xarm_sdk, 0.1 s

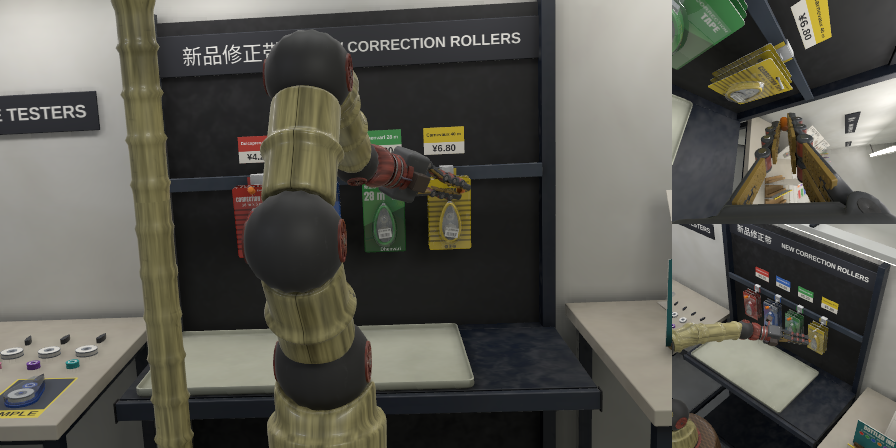R 632 -175 349, 73 -62 -30, 1 -42 91, 11. Base. Camera -919 -175 566, 97 15 -18, 15 -99 -5
arm.set_servo_cartesian([632.2, -175.4, 349.0, 108.2, -17.5, 43.8])
arm.set_gripper_position(72)
base.move(0.0, 0.0, 0.0)

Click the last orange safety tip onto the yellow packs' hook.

arm.set_servo_cartesian([633.9, -169.9, 364.6, 105.9, -4.3, 57.6])
arm.set_gripper_position(0)
